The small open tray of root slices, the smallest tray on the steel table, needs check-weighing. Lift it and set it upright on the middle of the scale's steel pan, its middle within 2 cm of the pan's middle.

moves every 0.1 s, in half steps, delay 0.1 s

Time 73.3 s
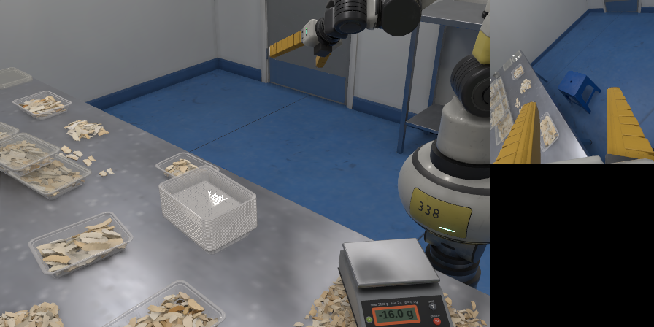C530 R527608573460560569591531526111e647518517

hold
R500506500e500506500
R500520500e500520500
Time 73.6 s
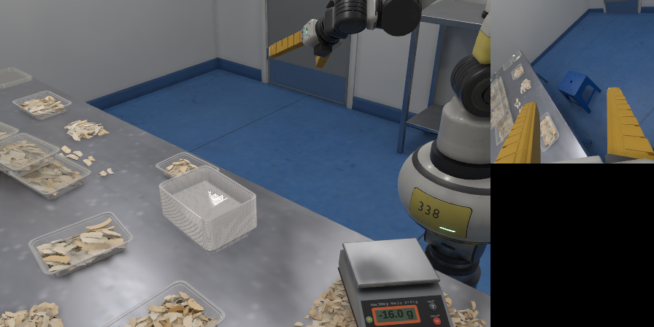C530 R527608573460560569591531526111e647518517

R500536500e500536500
R500544500e500544500
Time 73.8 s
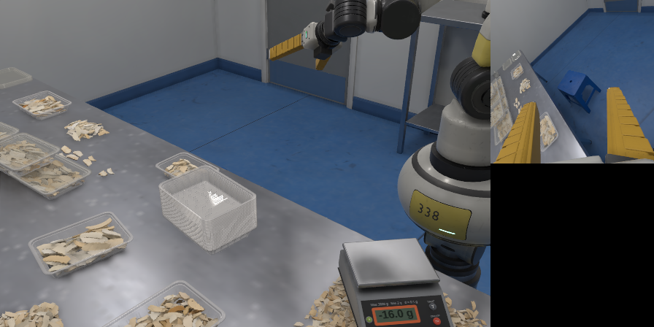C530 R527612573460560569591531526111e647521517

R500540500e502544500
R500528500e504532500
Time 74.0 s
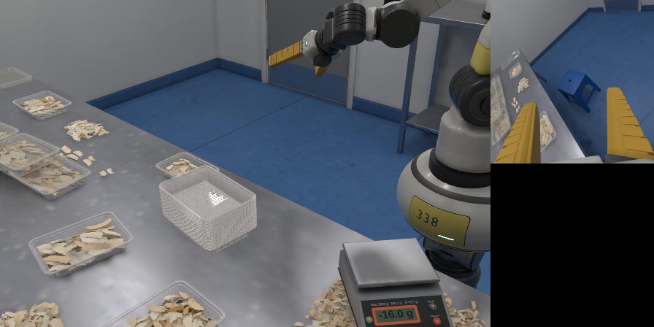C530 R527616573460560569591531526111e647526517

hold
hold
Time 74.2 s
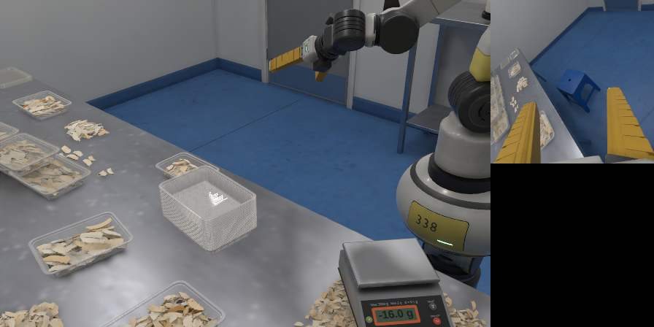C530 R527618573460560569591531526111e647528517

hold
hold
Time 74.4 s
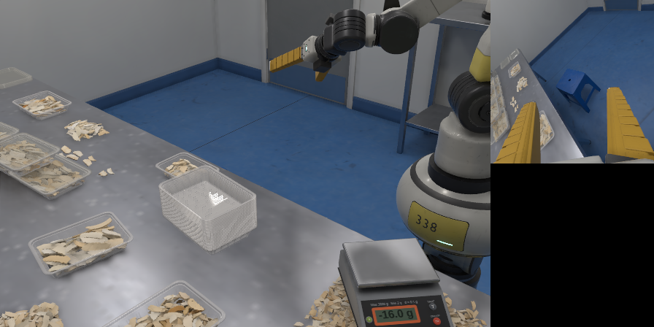C530 R527618573460560569591531526111e647528517

hold
R484510503496496498460
R468522507490490496460
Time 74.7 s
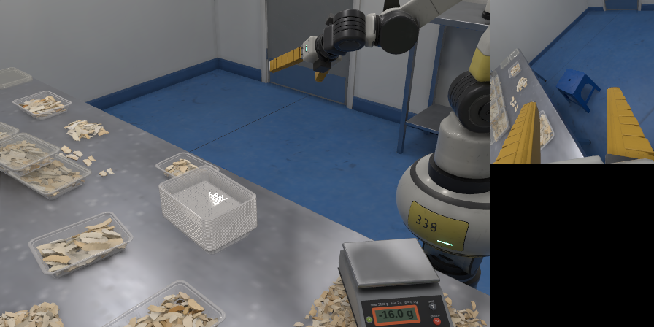C530 R526618573460561569591531526111e646527517

R450532512486486494460
R442538514482482493460
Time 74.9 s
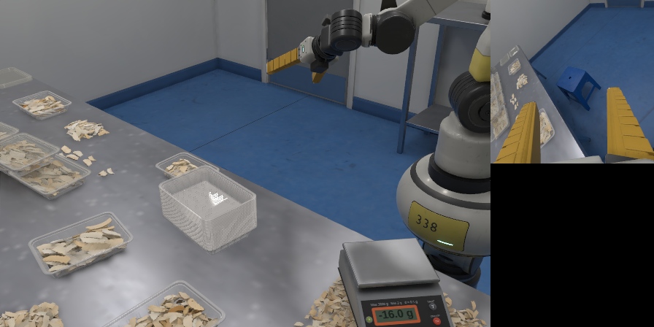C530 R522621574458564564591531529097e640527517

R434542514478476491460
R430546514474474489460
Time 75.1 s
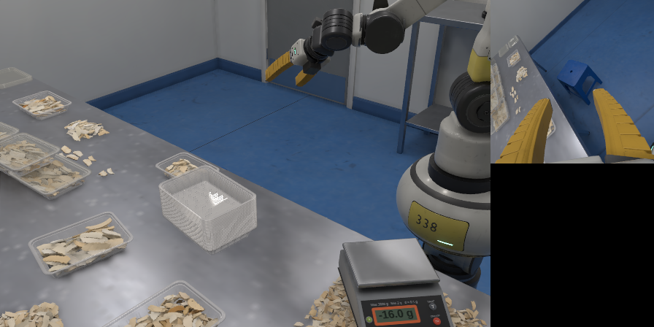C530 R516625575456569557590530533071e633526518

R428544512474472489460
R428544512472472489460
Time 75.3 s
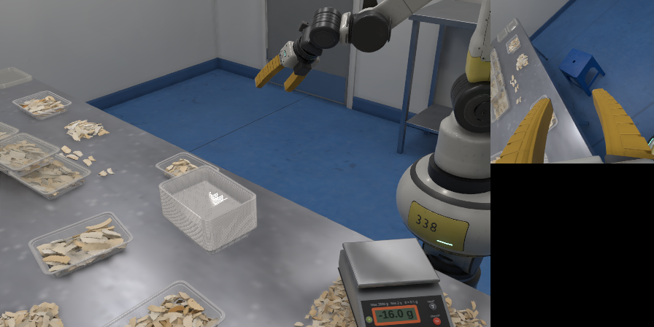C530 R509630576454576547587530538070e624526521

R434544510472472491463
R436544508474472491500
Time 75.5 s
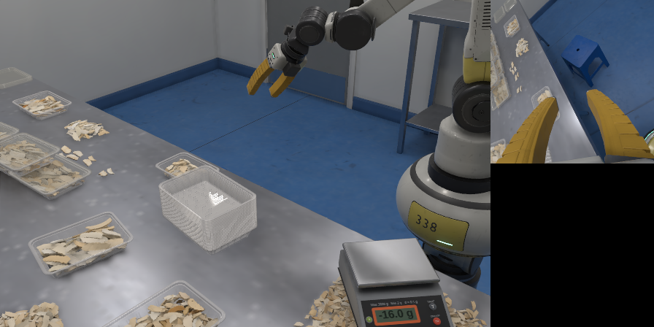C530 R501634578453581534585530544032e616527524

R436544506474472489500
R434546504474472489500
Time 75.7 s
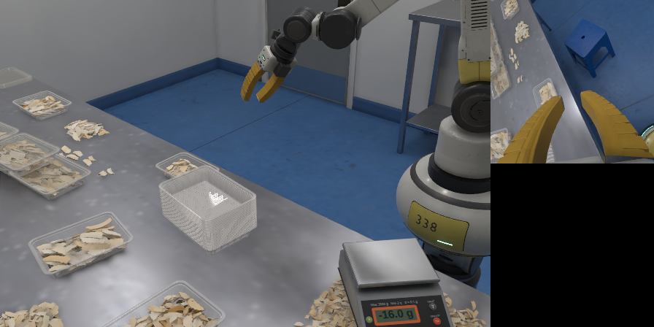C530 R494639578453585522581532549032e607529529

R436548504474474489500
R438548502474474489500
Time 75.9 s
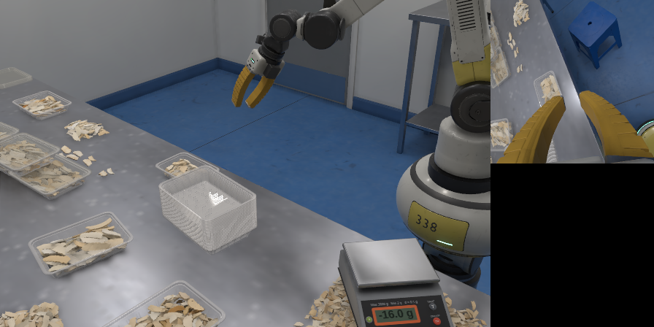C530 R487644579455589510577533554027e598532534

R436550500474474489500
R434554498472472489500
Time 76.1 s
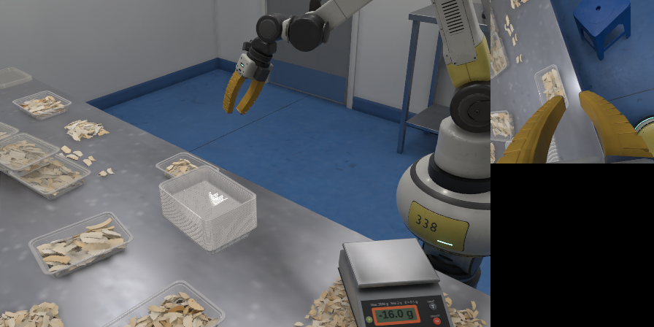C530 R481649579458591498573535558027e588537540

R432560494474472489500
R434564494476476491500
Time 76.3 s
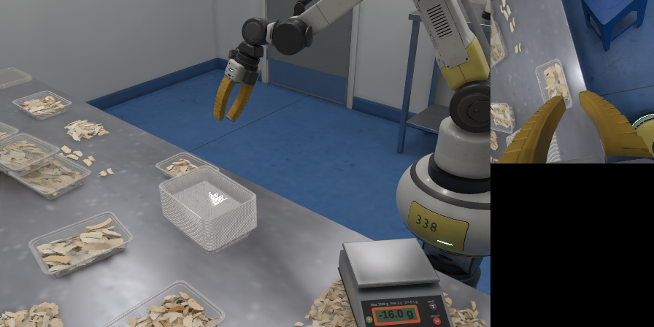C530 R474655579463592485569538562027e579545546

R442566488480480493500
R454560487486486496500
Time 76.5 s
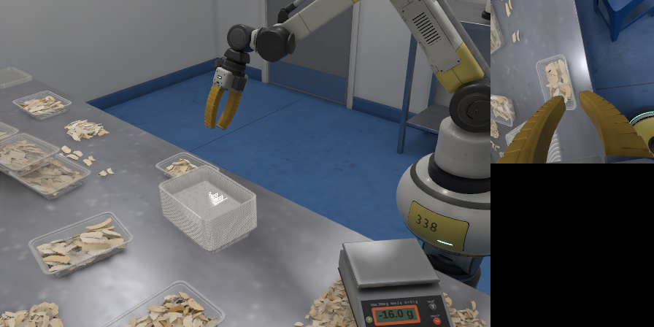C530 R467661578467591475565541564027e571553550

R468548487
R480536489498498498500
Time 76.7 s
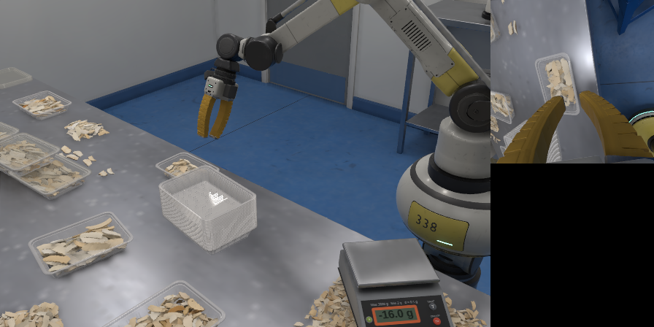C530 R463668576470590469563543565027e566559552

R492518494
hold
